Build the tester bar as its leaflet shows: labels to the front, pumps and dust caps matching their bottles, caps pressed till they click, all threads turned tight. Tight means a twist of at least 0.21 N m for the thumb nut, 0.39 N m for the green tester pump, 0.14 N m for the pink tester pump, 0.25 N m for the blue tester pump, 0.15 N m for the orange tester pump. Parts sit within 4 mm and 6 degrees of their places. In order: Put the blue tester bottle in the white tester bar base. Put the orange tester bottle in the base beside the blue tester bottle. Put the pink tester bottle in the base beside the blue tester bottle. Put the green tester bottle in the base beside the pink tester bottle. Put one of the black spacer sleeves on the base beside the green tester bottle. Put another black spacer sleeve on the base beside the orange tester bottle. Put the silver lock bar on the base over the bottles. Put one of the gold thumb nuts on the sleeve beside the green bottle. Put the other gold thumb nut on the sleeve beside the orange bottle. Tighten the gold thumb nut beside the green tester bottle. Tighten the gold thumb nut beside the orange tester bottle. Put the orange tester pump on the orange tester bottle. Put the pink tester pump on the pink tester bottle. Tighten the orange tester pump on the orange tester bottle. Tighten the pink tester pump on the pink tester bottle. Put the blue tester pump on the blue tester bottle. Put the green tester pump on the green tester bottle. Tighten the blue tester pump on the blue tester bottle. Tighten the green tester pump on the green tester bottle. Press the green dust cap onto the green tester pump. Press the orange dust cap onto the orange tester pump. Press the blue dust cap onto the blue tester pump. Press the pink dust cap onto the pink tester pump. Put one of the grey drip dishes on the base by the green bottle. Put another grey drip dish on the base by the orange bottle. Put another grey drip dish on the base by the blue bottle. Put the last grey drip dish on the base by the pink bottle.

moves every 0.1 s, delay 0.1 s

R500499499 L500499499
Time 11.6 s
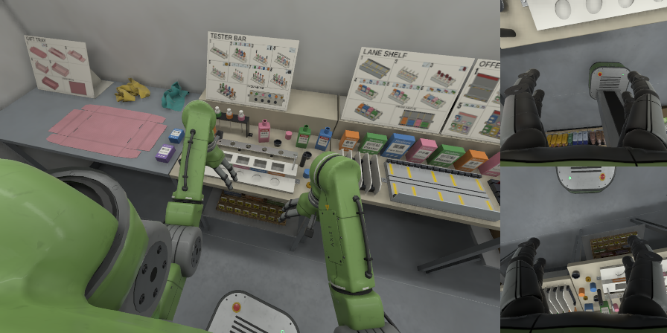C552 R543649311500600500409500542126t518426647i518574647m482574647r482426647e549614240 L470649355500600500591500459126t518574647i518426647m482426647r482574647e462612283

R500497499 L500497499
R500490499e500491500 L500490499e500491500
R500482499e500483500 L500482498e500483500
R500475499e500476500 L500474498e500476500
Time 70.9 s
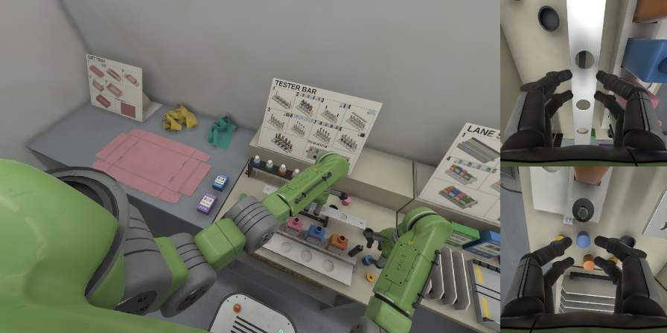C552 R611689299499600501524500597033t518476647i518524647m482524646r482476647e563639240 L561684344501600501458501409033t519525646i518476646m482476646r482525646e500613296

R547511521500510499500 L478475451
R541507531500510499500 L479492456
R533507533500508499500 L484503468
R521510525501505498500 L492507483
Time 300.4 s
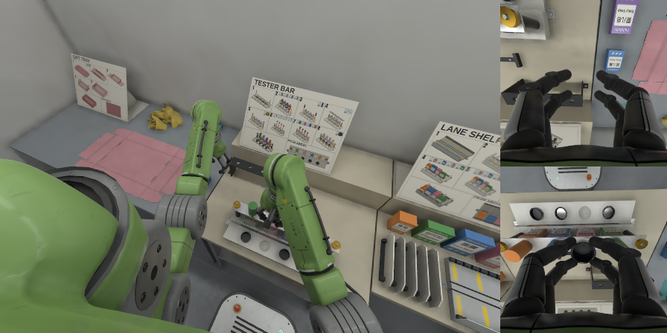C552 R519660319500600501409500541018t519482645i518516645m482517645r482482645e542619248 L469664377500600500409500541036t519526646i518474646m482474646r482526647e463612301

R494561489t499508498i500488496m500488496r500512496
R499563497r500513495
R501560499t500509497
R501551498m500487495
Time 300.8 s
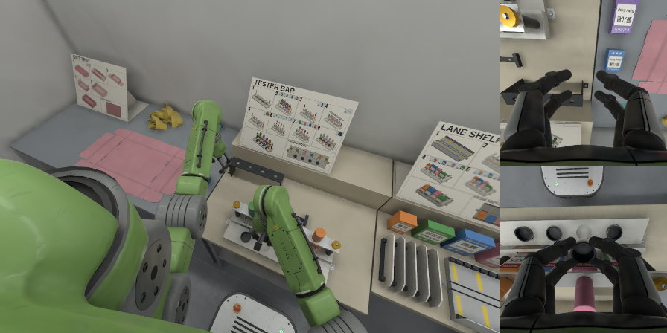C552 R515684313501600499409501542018t518482646i518516645m482517645r482482645e543631242 L469664377500600500409500541036t519526646i518474646m482474646r482526647e463612301

R501537498
R500521498
R501509499
hold
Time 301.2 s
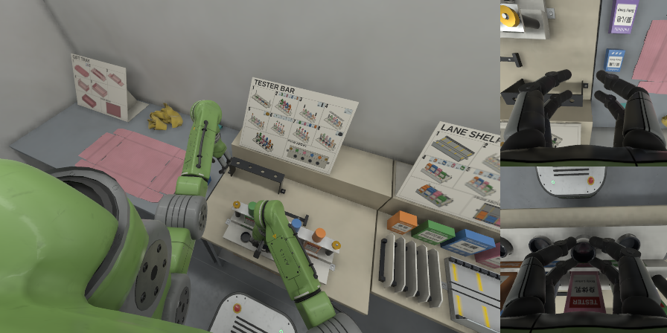C552 R515701313500600499409501542018t519482646i518516646m482517645r482483645e543636241 L469664377500600500409500541036t519526646i518474646m482474646r482526647e463612301

hold
hold
R500503499
R500507500
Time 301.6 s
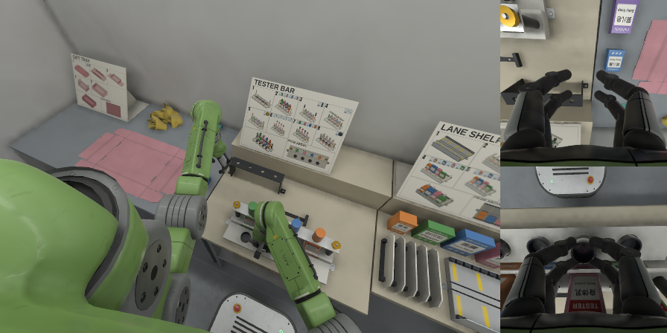C552 R515701313500600500409500542018t519482646i518516646m482517645r482483645e543636241 L469664377500600500409500541036t519526646i518474646m482474646r482526647e463612301

R500510500
R500509500
hold
hold
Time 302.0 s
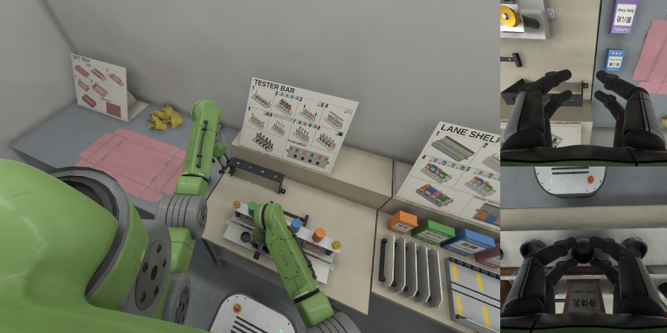C552 R515705313500600499409500542018t519482646i518516646m482517645r482483645e543637242 L469664377500600500409500541036t519526646i518474646m482474646r482526647e463612301

hold
Rt500504499i500494498m500494498r500507498
Rt500499500i500499500m500499500r500501500
Ri500501500m500501500r500499500
Rt500499500i500502500m500501500r500499500
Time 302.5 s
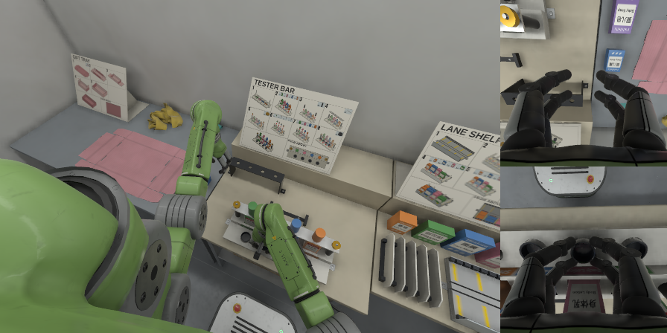C552 R515705313500600500409500542020t519481646i518517646m482518646r482481646e543637242 L469664377500600500409500541036t519526646i518474646m482474646r482526647e463612301

Rt500498500i500502500m500502500r500498500
Rt500497500i500503500m500503500r500498500
Rt500494500i500508500m500506500r500494500
R501497499i500509501m500506501r500493501
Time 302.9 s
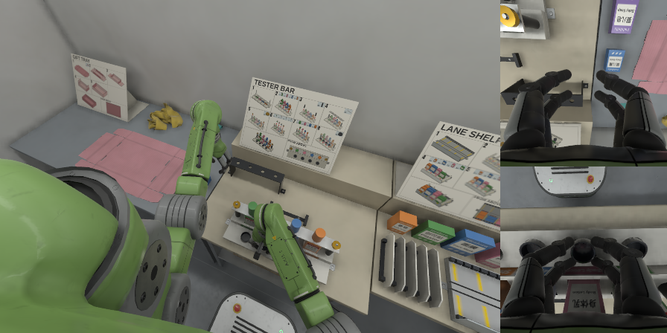C552 R515705313500600500409500542025t519478646i518519646m482520646r482479646e543637242 L469664377500600500409500541036t519526646i518474646m482474646r482526647e463612301

R501487499
R500473499i500503501r500498501
R500457498
R500445499t500500501i500499500
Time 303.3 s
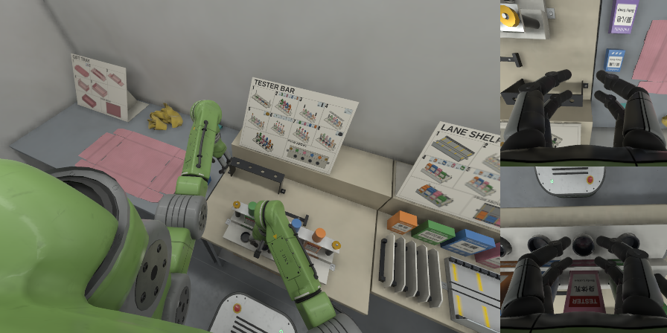C552 R515698313500600500409500542037t519474646i518527647m482525646r482473647e543636241 L469664377500600500409500541036t519526646i518474646m482474646r482526647e463612301

R501438499500500500500
R503437500
R515442501
R530450502
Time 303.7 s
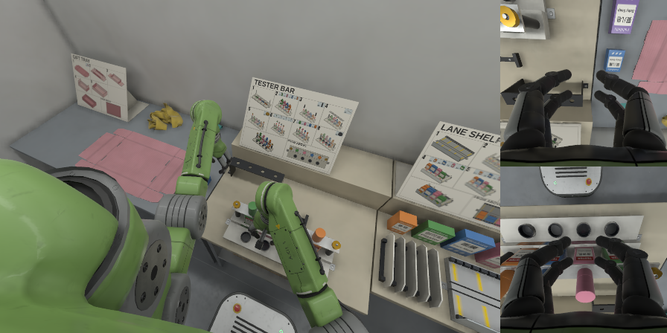C552 R516673313499600501409499541036t519474647i518526647m482525646r482474647e543629242 L469664377500600500409500541036t519526646i518474646m482474646r482526647e463612301

R546466504e510474499 Le500501501
R557481505
R563493505
R564499505
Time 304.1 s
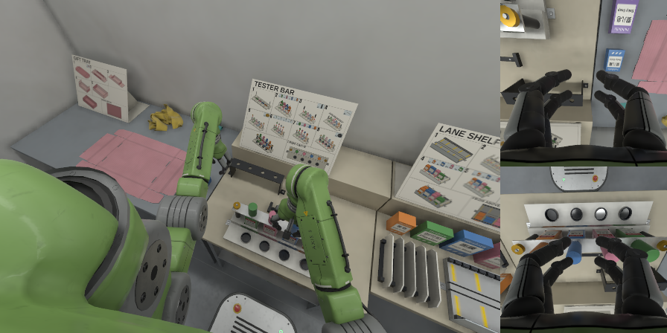C552 R535662315499600500409499542036t519474647i518526647m482525646r482474647e547621242 L469666377500600500409500541036t519526646i518474646m482474646r482526647e463614301

R564500504
R565500502
R565501497
R564502492
